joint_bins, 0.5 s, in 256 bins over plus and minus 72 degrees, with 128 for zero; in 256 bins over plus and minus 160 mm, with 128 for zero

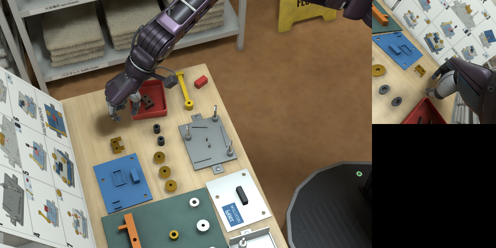R joints 105 38 -117 70 90 -44 29, 661 -217 909, 0 0 -100, 99 11 0, 14, tips 13 20 104, 13 58 105, 5 36 62, -8 34 55, -18 33 50. Torso joints 569. Base. Camera 766 552 1923, -18 -56 -81, -94 34 -3

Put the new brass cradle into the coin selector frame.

119 110 129 103 130 128 131 45 128 128 128 128 128 128 128 128 128 128 128 128 128 128 128 128 128 128 128
